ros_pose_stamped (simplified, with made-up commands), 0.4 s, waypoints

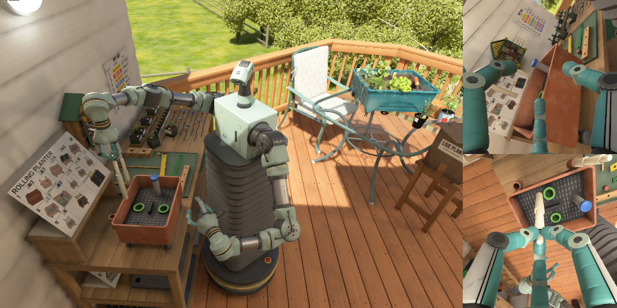R 623 -100 1293, 0 0 -100, -100 -4 0, 4, tips 0 -10 146, 8 5 146, -9 5 146. L 390 156 1076, -12 -99 0, -86 10 -50, 67, tips 0 42 146, 36 -21 147, -36 -21 146. Base. Camera 752 900 1999, -47 -64 -61, -81 58 1
right_pose: {position: {x: 0.6234, y: -0.0996, z: 1.2927}, orientation: {x: 0.721, y: -0.693, z: -0.001, w: 0.001}}
right_gripper: {position: 0.0036}
right_thumb: {thumb_x: 0.0000, thumb_y: -0.0099, thumb_z: 0.1458}
right_index: {index_x: 0.0080, index_y: 0.0048, index_z: 0.1463}
right_middle: {middle_x: -0.0091, middle_y: 0.0047, middle_z: 0.1462}
left_pose: {position: {x: 0.3905, y: 0.1560, z: 1.0762}, orientation: {x: 0.316, y: -0.632, z: 0.592, w: 0.387}}
left_gripper: {position: 0.0674}
left_thumb: {thumb_x: 0.0000, thumb_y: 0.0417, thumb_z: 0.1463}
left_index: {index_x: 0.0364, index_y: -0.0211, index_z: 0.1469}
left_middle: {middle_x: -0.0358, middle_y: -0.0206, middle_z: 0.1460}
base: {forward: 0.0000, left: 0.0000, turn_left: 0.000}

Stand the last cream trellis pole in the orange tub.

right_pose: {position: {x: 0.6202, y: -0.1051, z: 1.2930}, orientation: {x: 0.721, y: -0.693, z: -0.001, w: -0.001}}
right_gripper: {position: 0.0110}
right_thumb: {thumb_x: 0.0000, thumb_y: 0.0070, thumb_z: 0.1355}
right_index: {index_x: -0.0148, index_y: -0.0076, index_z: 0.1293}
right_middle: {middle_x: 0.0149, middle_y: -0.0072, middle_z: 0.1282}
left_pose: {position: {x: 0.3886, y: 0.1515, z: 1.0775}, orientation: {x: 0.316, y: -0.633, z: 0.592, w: 0.386}}
left_gripper: {position: 0.0675}
left_index: {index_x: 0.0363, index_y: -0.0210, index_z: 0.1470}
left_middle: {middle_x: -0.0362, middle_y: -0.0207, middle_z: 0.1461}
base: {forward: 0.0189, left: 0.0270, turn_left: -0.036}
